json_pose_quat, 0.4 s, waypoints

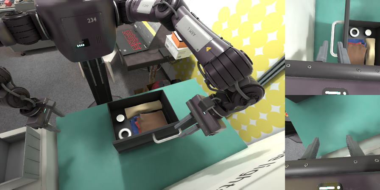R 376 -240 262, 11 26 -96, 92 -39 0, 62. L 667 153 419, -6 -55 -83, -99 14 -2, 20. Base. Camera 750 -56 848, -50 30 -82, 45 89 6
{"right": {"position": [0.376, -0.240, 0.262], "rotation": [0.078, -0.825, -0.547, -0.117], "gripper": 0.062}, "left": {"position": [0.667, 0.153, 0.419], "rotation": [0.214, 0.626, -0.724, 0.196], "gripper": 0.020}, "base": [0.000, 0.000, 0.000]}

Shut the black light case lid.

{"right": {"position": [0.376, -0.240, 0.261]}, "left": {"position": [0.661, 0.120, 0.361], "rotation": [0.228, 0.634, -0.715, 0.186]}}
